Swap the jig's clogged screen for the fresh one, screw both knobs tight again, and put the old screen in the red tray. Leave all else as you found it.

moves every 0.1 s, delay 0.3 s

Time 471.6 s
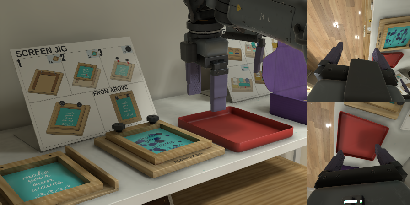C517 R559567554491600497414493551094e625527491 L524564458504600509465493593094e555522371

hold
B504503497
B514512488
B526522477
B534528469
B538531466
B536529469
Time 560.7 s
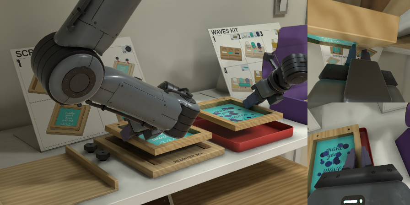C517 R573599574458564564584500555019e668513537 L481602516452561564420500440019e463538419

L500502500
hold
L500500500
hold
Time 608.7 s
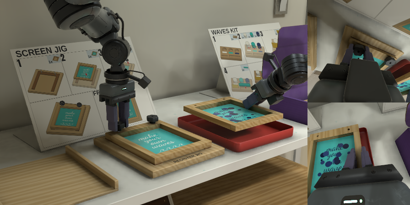C517 R573599574458564564584500555019e668513537 L473605537500600500571500570034e457514469

L500501500499556500500
L500501500500556500500
L500501500500557500500e498486507
L500501500500557500500
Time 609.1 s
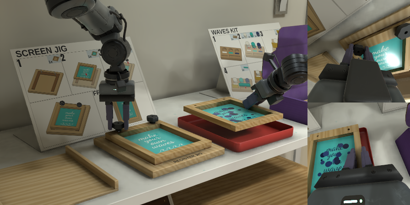C517 R572600574458564564584500555019e668513537 L473605537500600500599500490034e455509471

L500501500500557500500
L500501500499556500500
L500501500499556500500
L500501500500557500500e500485509
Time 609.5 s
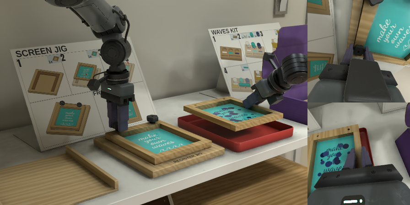C517 R573599574458564564584500555019e668513537 L473605537500600500556500417034e454503474

L500501499500557500500
L500501499499556500500
L500501499499556500500
L500501499500557500500
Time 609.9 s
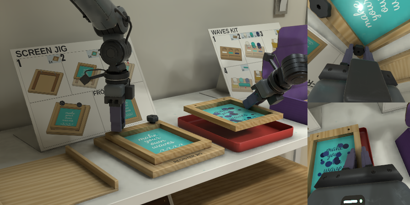C517 R573600574458564564584500555019e668513537 L473605537500600500472500404034e454497477

L500501499500557500500
L500501499499556500500e507484513
L500501499499556500500
L500501499500556500500e504492507
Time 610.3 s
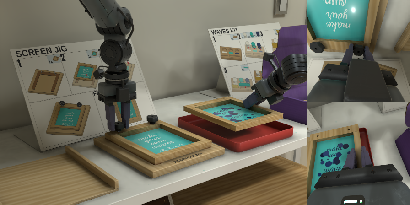C517 R573599574458564564584500555019e668513537 L473605537500600500413500450034e454491480

L500501499500556500500e501500502
L500501499500557500500e501501502
L500501499500557500500e501500502
L500501499499557500500e502499502
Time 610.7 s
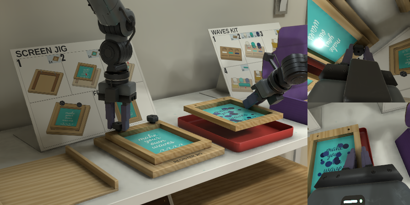C517 R573599574458564564584500555019e668513537 L473605537500600500411500545034e456485484

L500501499499556500500
L500501499500554500500
L500501499500546500500
L500501499499534500510
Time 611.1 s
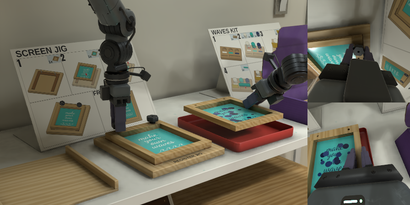C517 R573599574458564564584500555019e668513537 L473605537500600500467500594034e457484485

L500501499499518500507
hold
hold
L501500501500498500500
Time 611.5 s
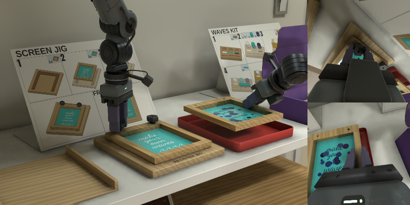C517 R573599574458564564584500555019e668513537 L473605537500600500546500589034e460480488

L501500502500487500500
L500500501500473500500
L500500500500458500500
L500499500500448501500
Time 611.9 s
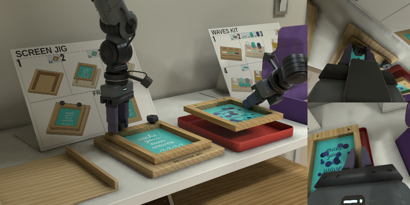C517 R573599574458564564584500555019e668513537 L473606536500600499549501587041e460480488

L500500500500444501500
L500500500501444500500
L500500500500444500500
L500500500500444500500
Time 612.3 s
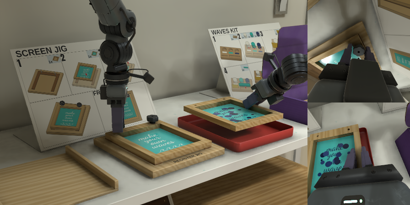C517 R573599574458564564584500555019e668513537 L473605536500600499491501600041e457484485

L500500501500444500500
L499500500500443501500
L500500500500443501500
L501500500500444500500
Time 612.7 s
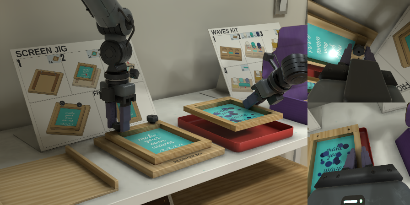C517 R573599574458564564584500555019e668513537 L473605537500600500418500557041e455491481

L500500500500444500500
L499500500500444501500
L500500500500444501500e501510495
L501500500500444500500
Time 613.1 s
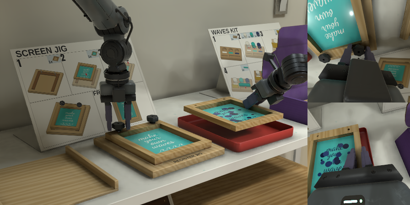C517 R573599574458564564584500555019e668513537 L473605536500600499404500473041e454498477

L500500501500444500500
L500501500500444501500
L500500500500444501500
L500500500500443500500
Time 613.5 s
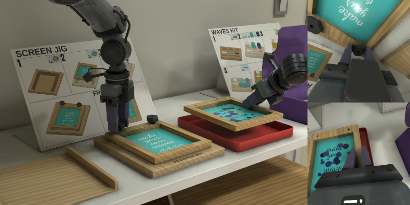C517 R573599574458564564584500555019e668513537 L473605536500600499459500409041e454503474

L500500500500443500500
L500500500500444500500
L501500501500444501500
L500500500500444501500e504508497
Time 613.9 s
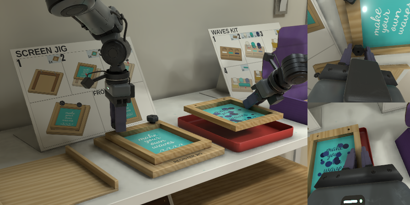C517 R573599574458564564584500555019e668513537 L473605536500600499544499410041e456509471

L501500500500443500500
L499500500500443500500
L500500500500444500500e503507497
L500500500500444501500e501502498
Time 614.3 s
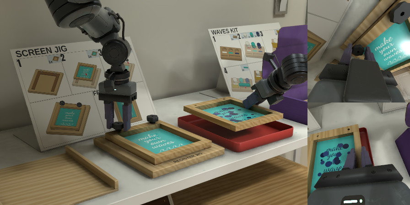C517 R573599574458564564584500555019e668513537 L473605537500600499594500465041e457514469

L500500500500444501500
L500500500500445500500
L500500500501454500500
L500500500500467500460
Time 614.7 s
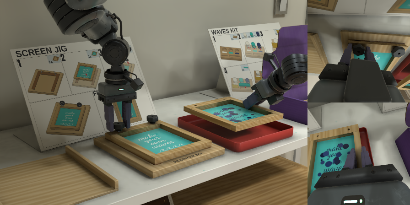C517 R573600574458564564584500555019e668513537 L473605536500600499586500550041e459517468

L500500500500482500500
hold
hold
hold
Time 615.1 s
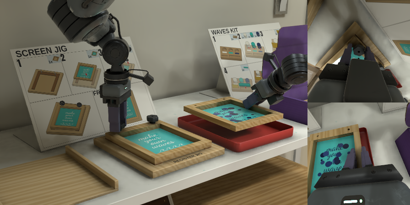C517 R573599574458564564584500555019e668513537 L473605536500600500528500596041e461520467

hold
L500500500
hold
hold
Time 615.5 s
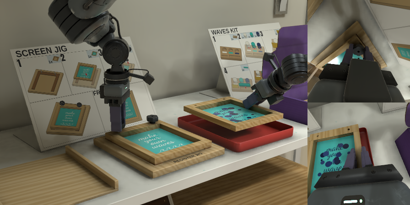C517 R573599574458564564584500555019e668513537 L473605536500600500519500598033e461520467

L500500500500513500500
L500500500500529500500
L500500500500542500500
L500500500500552500500e493488504
L500500500500556500500
L500500500500556500500
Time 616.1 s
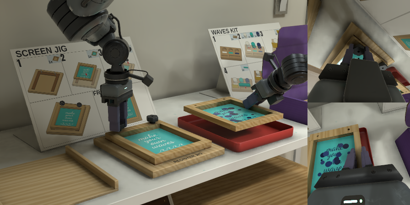C517 R573599574458564564584500555019e668513537 L473605536500600500547500588033e461519467

L500500500500556500500
L500500500499556500500
L500500500499557500500
L500500500500557500500
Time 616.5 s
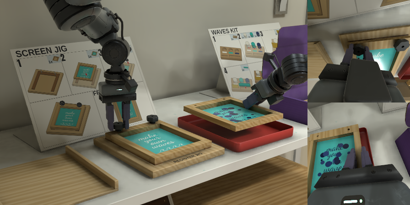C517 R573599574458564564584500555019e668513537 L473605536500600500598500522033e458515469

L500500500500556500500
L500500500499557500500e497486508
L501500500500557500500
L501500500500556500500
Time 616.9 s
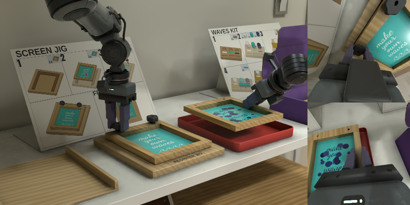C517 R573599574458564564584500555019e668513537 L473605536500600500585500448033e456510470

L501500500499556500500
L501500500499557500500
L501500500499557500500
L501500500499557500500e500484509
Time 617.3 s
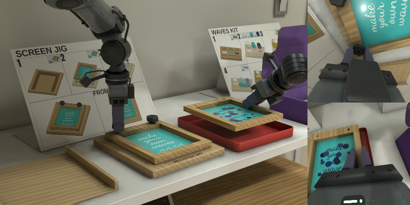C517 R572599574458564564584500555019e668513537 L473605536500600500504500400033e454505473

L501500500499556500500
L501500500499556500500
L500500499499557500500
L500500499499557500500
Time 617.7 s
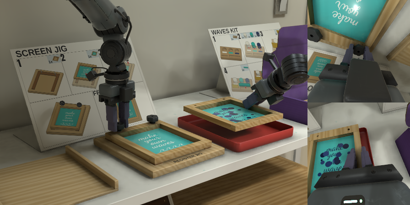C517 R572599574458564564584500555019e668513537 L473605537500600500425500434033e454499476

L500500499499557500500
L500500500499556500500
L500500500499556500500e507483512
L500500500500556500500
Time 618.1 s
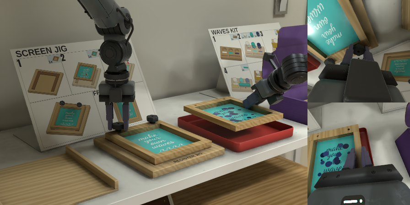C517 R573599574458564564584500555019e668513537 L473605537500600500400500504033e454493479

L500500499500557500500e504489507
L500500500500557500500
L500500500500556500500
L500500500500555500500
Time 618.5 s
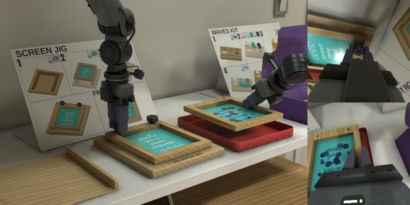C517 R573599574458564564584500555019e668513537 L473605537500600500439500579033e456486484

L500500500500546500500
L500500500500534500510
L500500500500518500508
hold
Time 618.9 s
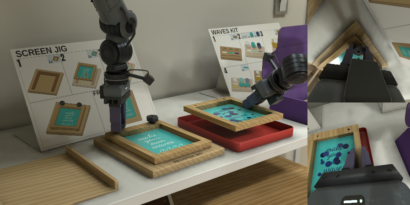C517 R573599574458564564584500555019e668513537 L473605536500600500530500595033e459480488

hold
L500500500500500500500
hold
L500500500500498500500
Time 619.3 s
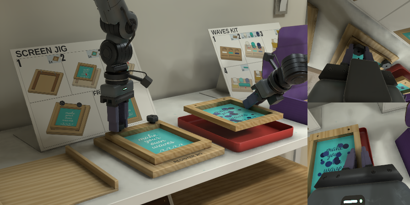C517 R573599574458564564584500555019e668513537 L473605536500600500551500586039e461478489

L500500500500487500500
L500500500500473500500
L500500500500458500500
L500500500500448500500
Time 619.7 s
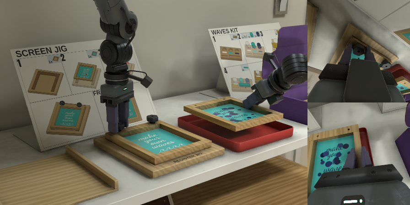C517 R573599574458564564584500555019e668513537 L473605536500600500548500588041e461478489

L500500500500444500500
L500500500500444501500
L499500500500444501500
L500500500500444500500
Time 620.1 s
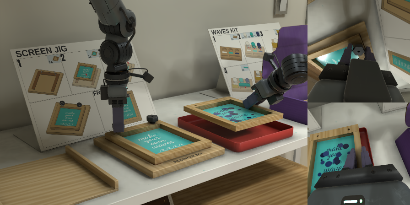C517 R573599574458564564584500555019e668513537 L473605536500600500482500598041e458483486

L500501500500443500500
L500501501500443500500
L500500500500444500500
L500500500500444501500
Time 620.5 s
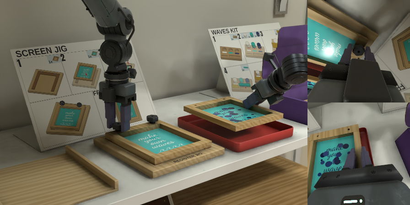C517 R573599574458564564584500555019e668513537 L473605536500600499413500549041e455490481

L500500500500443501500
L500500500500444500500
L500500500500444500500
L500500500500444500500
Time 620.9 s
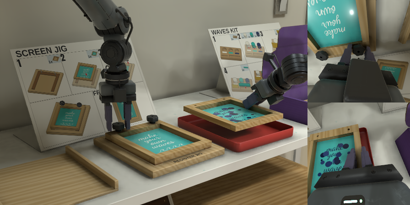C517 R572599574458564564584500555019e668513537 L473605536500600499403500474041e454497478

L501500500500444500500
L500500500500443501500
L500500500500443501500e502510496
L501500500500443500500
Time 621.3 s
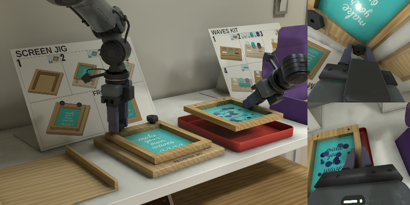C517 R573599574458564564584500555019e668513537 L473605536500600499458500409041e454503474

L500500500500444500500
L500501500500444500500
L500501500500444501500
L500500501500443501500
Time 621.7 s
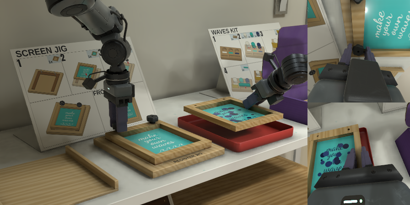C517 R573599574458564564584500555019e668513537 L473605536500600499553500415041e455508472

L500500501500443500500
L500500500500444500500
L500500499500444500500e504508496
L500500500500443501500
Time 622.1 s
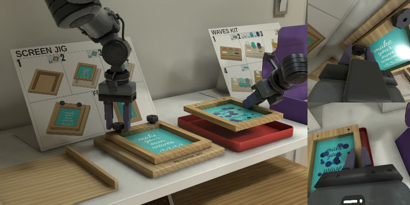C517 R573599574458564564584500555019e668513537 L473605537500600499599500487041e457514469

L500500501500443501500
L501500500501446500500
L500500500501455500500
L499500500500466500460
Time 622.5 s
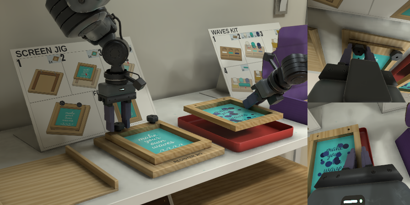C517 R573599574458564564584500555019e668513537 L473605536500600499573501568041e460518468

L500500500500482500500
L500500500500495500500
hold
L500500500500500500500
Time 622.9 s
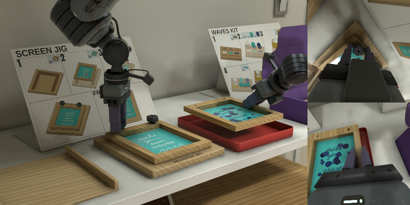C517 R573599574458564564584500555019e668513537 L473605536500600500520500598041e462522466

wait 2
L500500500500513500500
L500500500500529500500
L500500500500542500500
L500500500500551500500e492489505
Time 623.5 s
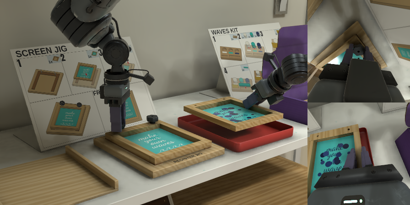C517 R573599574458564564584500555019e668513537 L473605536500600500519500598034e462522466

L500500500500556500500
L500500500500557500500
L500500500500556500500
L500500500499556500500
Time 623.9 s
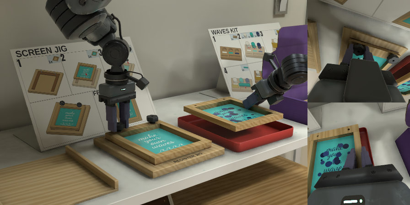C517 R573600574458564564584500555019e668513537 L473605536500600500579500562034e460519467

L500500500499557500500
L500500500500557500500
L500500500500557500500
L501500500500556500500e496486507
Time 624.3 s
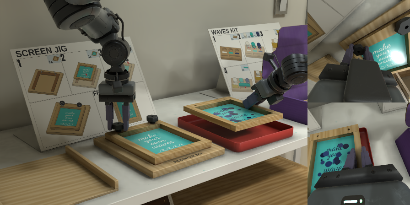C517 R573599574458564564584500555019e668513537 L473605536500600500599500490034e457514469

L501500500499556500500
L501500500499557500500
L501500500499557499500
L501500500499556499500
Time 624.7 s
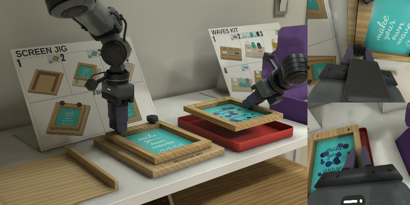C517 R572599574458564564584500555019e668513537 L473605536499600500547500412034e455509471

L501500500499556500500
L501500500500557500500
L501500500500557500500
L501500500499556500500
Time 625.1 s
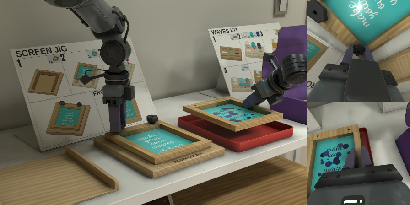C517 R572599574458564564584500555019e668513537 L473605536500600500462500407034e454504474

L501500500499556500500e502485510
L501500500500557500500
L500500500500557500500
L500500500500556500500
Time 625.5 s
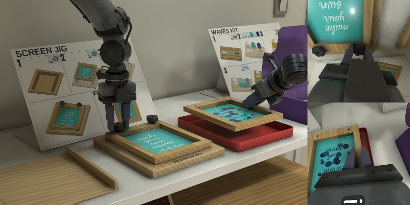C517 R572599574458564564584500555019e668513537 L473606537500600500405500470034e454498477

L500500500500556500500
L500500500500556500500
L500500500500556500500e506482512
L500500500500556500500
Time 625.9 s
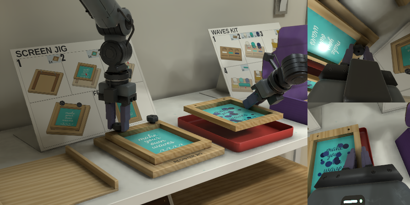C517 R573599574458564564584500555019e668513537 L473606537500600500416500555034e455492480

L500500500499557500500
L500500500499555500500
L500500500499545500500
L500500500499533500510
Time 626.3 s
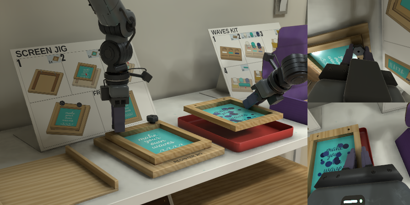C517 R573599574458564564584500555019e668513537 L473606536500600500477500597034e457484485

L500500500499518500507
L500500500500506500500
hold
L499500500499497500500
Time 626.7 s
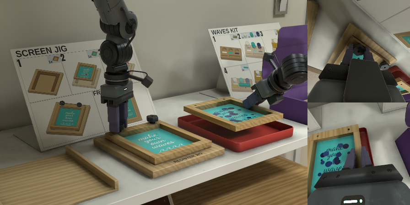C517 R573599574458564564584500555019e668513537 L473606536500600500548500588034e460479488

L500500500499486500500
L500500500500473500500
L500500500500459500500
L500500500500449501500
